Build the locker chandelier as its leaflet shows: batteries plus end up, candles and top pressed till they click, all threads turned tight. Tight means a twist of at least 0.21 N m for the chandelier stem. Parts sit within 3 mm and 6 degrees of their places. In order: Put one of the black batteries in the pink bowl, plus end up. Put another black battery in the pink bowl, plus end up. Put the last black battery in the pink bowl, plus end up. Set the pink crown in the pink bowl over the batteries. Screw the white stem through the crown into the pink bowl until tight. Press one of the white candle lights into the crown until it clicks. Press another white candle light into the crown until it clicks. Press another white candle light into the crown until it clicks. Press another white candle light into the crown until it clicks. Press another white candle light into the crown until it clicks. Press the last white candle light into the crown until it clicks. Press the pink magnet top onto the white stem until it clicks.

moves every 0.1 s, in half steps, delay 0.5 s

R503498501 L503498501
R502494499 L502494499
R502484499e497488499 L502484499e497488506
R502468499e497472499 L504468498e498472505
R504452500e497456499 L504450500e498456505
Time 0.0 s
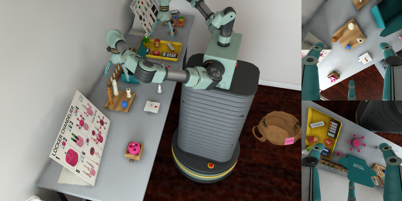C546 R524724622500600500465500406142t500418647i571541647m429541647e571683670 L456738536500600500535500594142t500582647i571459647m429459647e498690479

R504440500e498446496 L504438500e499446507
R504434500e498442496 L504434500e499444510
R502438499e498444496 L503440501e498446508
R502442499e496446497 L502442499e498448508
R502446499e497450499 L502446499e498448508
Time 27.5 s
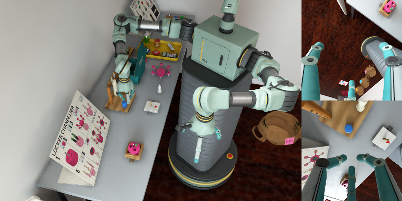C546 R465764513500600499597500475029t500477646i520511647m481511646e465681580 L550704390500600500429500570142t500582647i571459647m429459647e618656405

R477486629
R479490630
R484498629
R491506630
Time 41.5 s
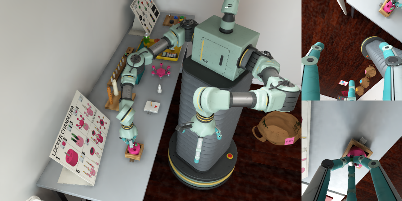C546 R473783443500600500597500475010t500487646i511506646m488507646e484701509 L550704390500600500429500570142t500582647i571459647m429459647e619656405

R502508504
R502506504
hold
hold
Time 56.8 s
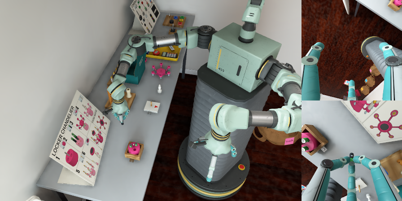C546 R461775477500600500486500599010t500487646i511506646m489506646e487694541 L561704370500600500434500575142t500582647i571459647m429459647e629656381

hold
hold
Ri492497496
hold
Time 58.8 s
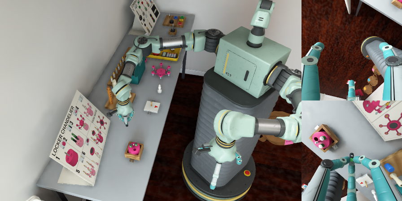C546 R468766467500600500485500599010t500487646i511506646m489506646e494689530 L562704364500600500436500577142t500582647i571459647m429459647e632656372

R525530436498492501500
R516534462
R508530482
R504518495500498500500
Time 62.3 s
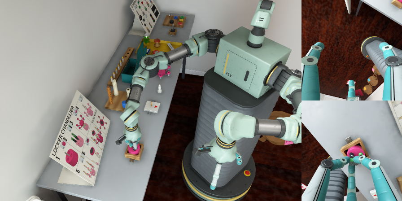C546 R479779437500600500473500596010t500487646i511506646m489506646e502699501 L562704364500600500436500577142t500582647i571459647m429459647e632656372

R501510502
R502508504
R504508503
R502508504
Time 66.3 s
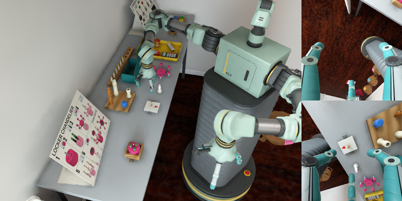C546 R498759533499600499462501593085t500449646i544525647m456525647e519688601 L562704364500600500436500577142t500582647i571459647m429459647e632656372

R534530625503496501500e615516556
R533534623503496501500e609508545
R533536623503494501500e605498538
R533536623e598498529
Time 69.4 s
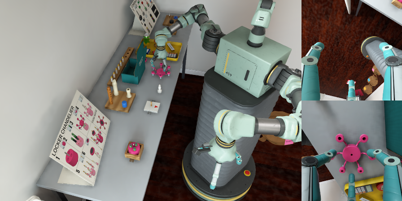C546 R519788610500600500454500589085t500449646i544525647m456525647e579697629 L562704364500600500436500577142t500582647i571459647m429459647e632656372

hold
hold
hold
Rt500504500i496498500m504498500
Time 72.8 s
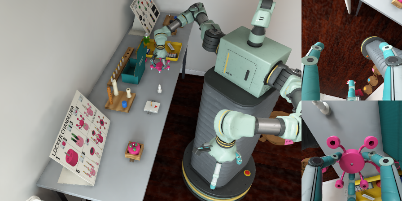C546 R516776597500600500457500590058t500464647i532519646m467519646e573694629 L562704364500600500436500577142t500582647i571459647m429459647e632656372

R474472368498504501500
R474476368498504501500
R476480367497504499500
R476484367499504498500
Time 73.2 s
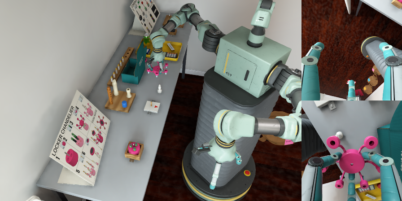C546 R511768575500600501459499591058t500464647i532519646m467519646e555694624 L562704364500600500436500577142t500582647i571459647m429459647e632656372

R476486367500504500500
R475490366500504500500
R475494366498504501500
R477498365498504501500e409474367
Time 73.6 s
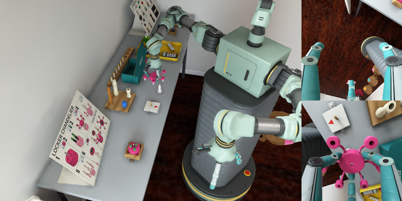C546 R506764552499600501461499592058t500464647i532519646m467519646e533692613 L562704364500600500436500577142t500582647i571459647m429459647e632656372

R477502367498504501500
R476502367498504501500
R476504367498504501500
R476506367498504501500
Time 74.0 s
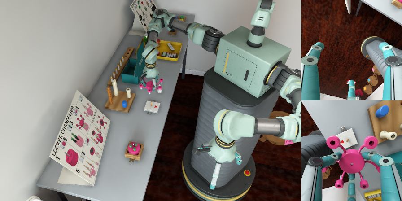C546 R501763532500600501463499593058t500464647i532519646m467519647e516688598 L562704364500600500436500577142t500582647i571459647m429459647e632656372

R476510367498504501500
R477512369498504501500
R477514369500504500500
R477516369498504501500
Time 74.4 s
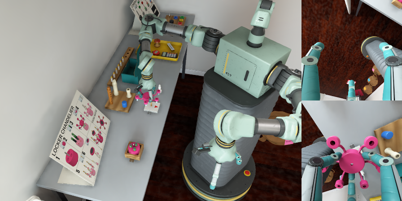C546 R496763508500600501465499594058t500464647i532519646m467519646e502685575 L562704364500600500436500577142t500582647i571459647m429459647e632656372

R479520373498504501500
R480520379498504501500
R483522398
R485520415499502503500
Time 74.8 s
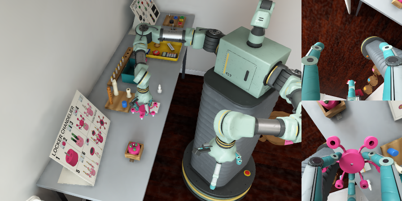C546 R491765485500600501468500595058t500464647i532519646m467519646e495685552 L562704364500600500436500577142t500582647i571459647m429459647e632656372

R491518441
R495516462
R498510483
R499504494
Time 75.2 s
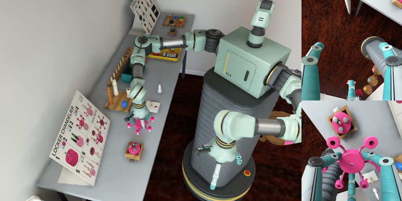C546 R487769462500600501470500596058t500464647i532519646m467519646e494689529 L562704364500600500436500577142t500582647i571459647m429459647e632656372

R500498500
hold
hold
hold
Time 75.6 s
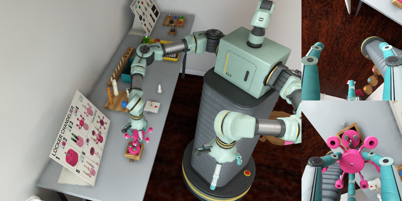C546 R485773449500600501471499596058t500464647i532519646m467519646e497692516 L562704364500600500436500577142t500582647i571459647m429459647e632656372

hold
R500498504
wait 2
R502496504
R502496504
hold
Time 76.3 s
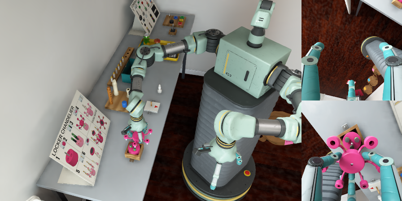C546 R484774448499600500471499596058t500464647i532519646m467519646e497693515 L562704364500600500436500577142t500582647i571459647m429459647e632656372

R501498502
R494498494
R487500484499500498500
R476502472499498498500
R469506464
R473510467
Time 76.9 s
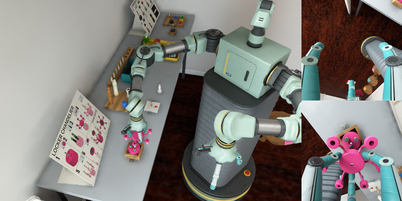C546 R484774449499600500471499596058t500464647i532519646m467519646e497693515 L562704364500600500436500577142t500582647i571459647m429459647e632656372

R481510478500498500500
R493508490
hold
R501498502498500501500
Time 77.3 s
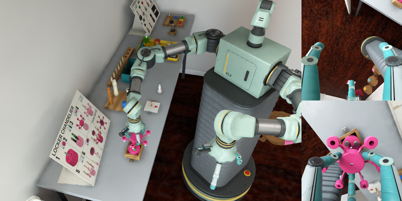C546 R481775445500600500471500596058t500464647i532519646m467519646e498694512 L562704364500600500436500577142t500582647i571459647m429459647e632656372

R502496504
hold
hold
hold
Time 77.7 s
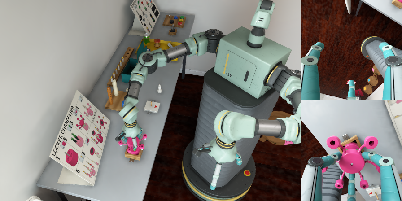C546 R478777441501600500470500595058t500464647i532519646m467519646e500696505 L562704364500600500436500577142t500582647i571459647m429459647e632656372

R501498502t500511496i487493496m513491495
R501500502500498500500
hold
R502502504
R502504504
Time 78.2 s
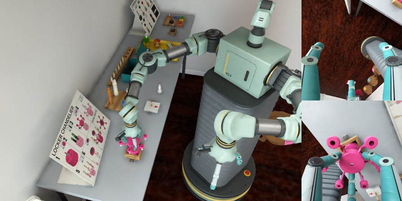C546 R478777441500600500470500595058t500464647i532519646m467519646e500696506 L562704364500600500436500577142t500582647i571459647m429459647e632656372

R502506504
R502508504
R502510504
R502510504
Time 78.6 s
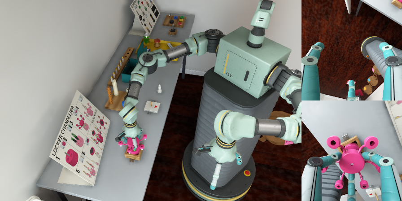C546 R478777441500600500469500595058t500464646i532519646m467518646e500697505 L562704364500600500436500577142t500582647i571459647m429459647e632656372

R504510503
R503510501
R504510503
R502508504
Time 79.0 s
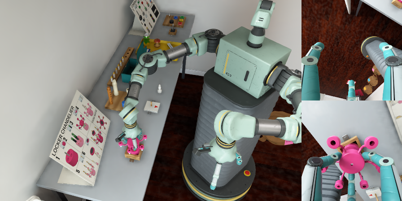C546 R477779441500600500469500595058t500464646i532519646m467518646e500698505 L562704364500600500436500577142t500582647i571459647m429459647e632656372

R502508504i487491496m514492496
R502508504
R501510502
R501510502
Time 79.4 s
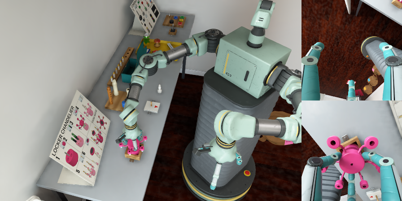C546 R478781441501600500469500595058t500464646i532519646m467518646e501699505 L562704364500600500436500577142t500582647i571459647m429459647e632656372

R502510504
R504510503
R502508504
hold
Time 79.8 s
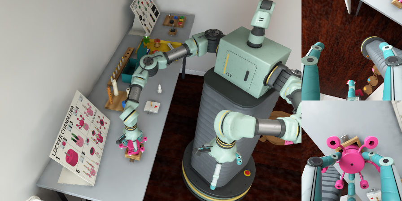C546 R478783441501600500469500595058t500464646i532518646m467519646e501700504 L562704364500600500436500577142t500582647i571459647m429459647e632656372

R502500504
hold
hold
hold
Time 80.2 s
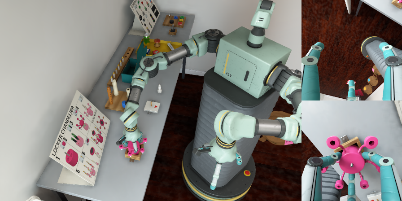C546 R478786441500600500469500595058t500464646i532518646m467519646e501702504 L562704364500600500436500577142t500582647i571459647m429459647e632656372

Rt500509498i490494498m510494498
Rt500503499i497498499m504498499
Rt500499500i501500500m499500500
Rt500498500i502501500m498501500
Rt500497500i503502500m497502500
Rt500496500i503502500m497502500
Rt500490500i508505500m493504500
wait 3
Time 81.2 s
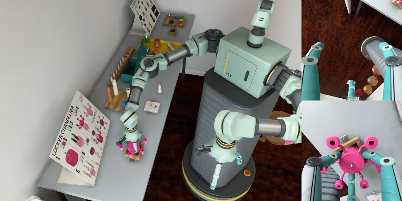C546 R478786441500600500469500595062t500462646i534519647m465520646e502702504 L562704364500600500436500577142t500582647i571459647m429459647e632656372

hold
hold
R501496502
R503486501
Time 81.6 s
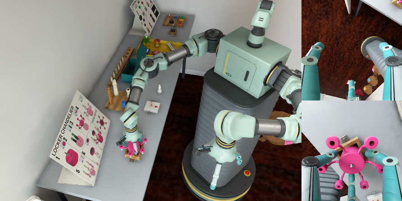C546 R478786441500600500469500595080t500452646i542524647m459524646e502702504 L562704364500600500436500577142t500582647i571459647m429459647e632656372

R504472503
R504450503
R504434507
R510420522
R518416545
R528428576500498500500
R536448603500496500500
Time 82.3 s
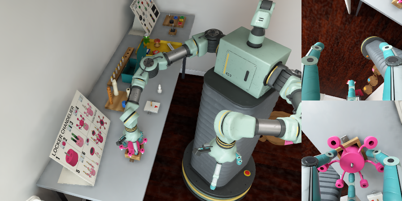C546 R478785441500600500469500595081t500452646i542524647m458524646e501701504 L562704364500600500436500577142t500582647i571459647m429459647e632656372

R540470619
R541486626500496500500
R539498627
R539506627502496499500
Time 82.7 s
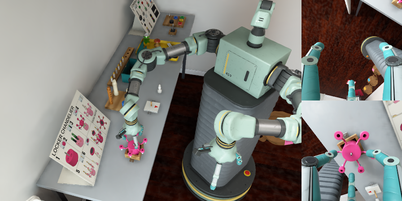C546 R479772444500600500469500595081t500452646i542524647m458524646e498693510 L562704364500600500436500577142t500582647i571459647m429459647e632656372

R538508625502496499500
R538510625502496499500
R538510625502496499500
R539510627501496497500
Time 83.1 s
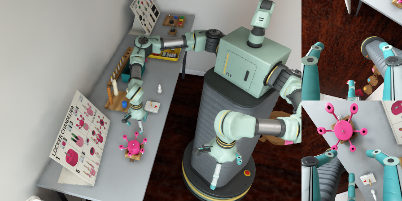C546 R485766463499600499467501594081t500452646i542524647m458524646e494686531 L562704364500600500436500577142t500582647i571459647m429459647e632656372

R539510627
R539510627500496500500
R538512625500496500500
R538510625502496499500
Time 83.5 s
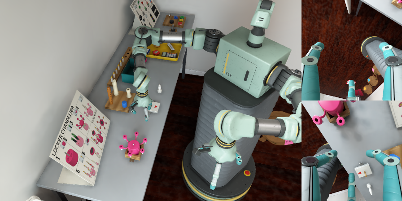C546 R492767484499600499465500594081t500452646i542524647m458524646e495686552 L562704364500600500436500577142t500582647i571459647m429459647e632656372

R538512625502496499500
R540512624502496499500
R540514624500496500500
R539514622500496500500
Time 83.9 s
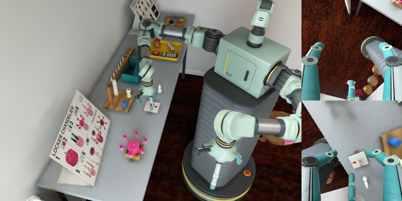C546 R498769507500600499463501593081t500452646i542524647m458524646e501688574 L562704364500600500436500577142t500582647i571459647m429459647e632656372

R537514619
R535514611503496501500e599508578
R529516596e589510563
R524516578
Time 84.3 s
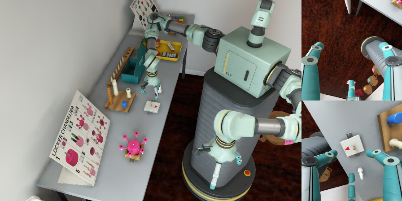C546 R505772528500600499460500592081t500452646i542524647m458524646e514690595 L562704364500600500436500577142t500582647i571459647m429459647e632656372

R519516556500498500500
R514512538
R509508520
hold
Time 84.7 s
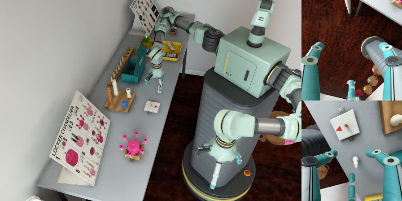C546 R512775552500600500458500591081t500452646i542524647m458524646e537692615 L562704364500600500436500577142t500582647i571459647m429459647e632656372

hold
hold
hold
hold
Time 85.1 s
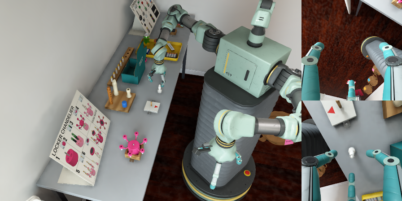C546 R514778561500600499457500590081t500452646i542524647m458524646e545692620 L562704364500600500436500577142t500582647i571459647m429459647e632656372

R504496498
hold
hold
R504498498
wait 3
R503506501t500509500i493496500m507496500
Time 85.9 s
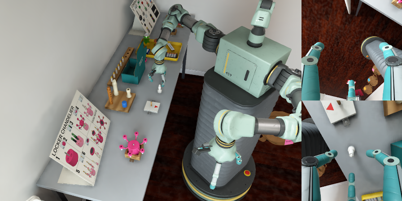C546 R515779562500600500457500590081t500452646i542524647m458524646e545692620 L562704364500600500436500577142t500582647i571459647m429459647e632656372

R503516501t500512500i490494500m511494500
R503532501t500512500i490494500
R504546503t500503500i497498500m503499500e464492481
R503560501t500504500i495497499m505497499e450490470
R504568500i497498500m502499500e441492464
R504566500t500504500i496498500m503498500e444498464
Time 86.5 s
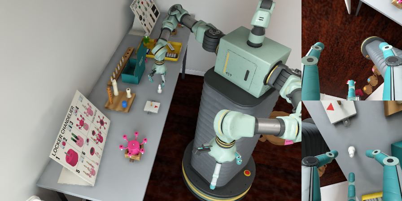C546 R515779562500600500457500590073t500456646i539523647m461522646e544692620 L562704364500600500436500577142t500582647i571459647m429459647e632656372

R504558500m502499500e449502464
R503542501t500506499i492495498m508495498
R502528499t500501500i498499500m501499500
R503514501t500505499i493496498m506497499
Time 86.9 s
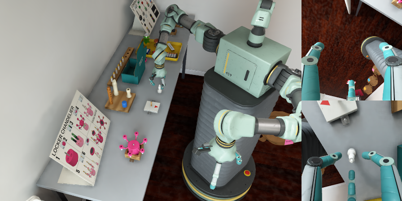C546 R515788562500600500457500590056t500464646i531518646m469518646e539691617 L562704364500600500436500577142t500582647i571459647m429459647e632656372

Rt500498501i503502501m498502502
hold
Rm497502501
hold
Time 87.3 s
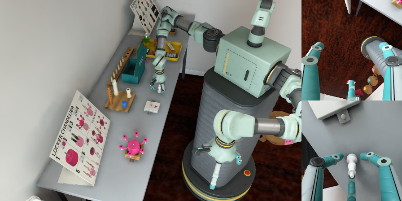C546 R515799562500600500457500590043t500470646i525515646m474515645e530691611 L562704364500600500436500577142t500582647i571459647m429459647e632656372

Rt500504500i497498500m504497500
Rt500505500i496498500
Rt500505500i496498500m504497500
Rt500505500i496498500m505497500
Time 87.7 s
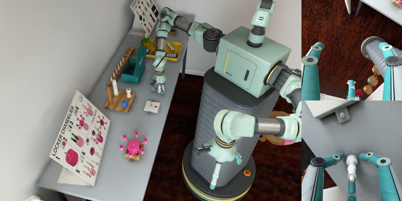C546 R515800562500600500457500590046t500469647i527516646m473516647e529691610 L562704364500600500436500577142t500582647i571459647m429459647e632656372

Rt500505500i496498500m505497500
Rt500505500i496498500m505497500
Rt500505500i496498500m505497500
Rt500505500i496497500m505497500
Rt500501500i496497500m502499500
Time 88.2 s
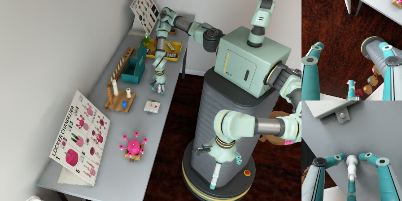C546 R515800562500600500457500590039t500473647i525514646m476514647e529691610 L562704364500600500436500577142t500582647i571459647m429459647e632656372

Rt500502499i498498499m504498498
Rt500507497i493496496m509495495
Rt500509496i490495495m511493494
Rm510494495
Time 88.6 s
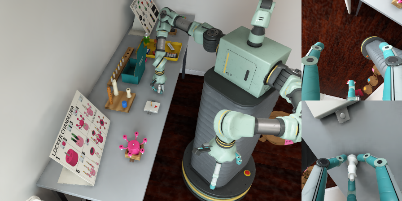C546 R515800562500600500457500590028t500479647i520512646m481511647e529691610 L562704364500600500436500577142t500582647i571459647m429459647e632656372

hold
R502496499
R502486499
R502474499
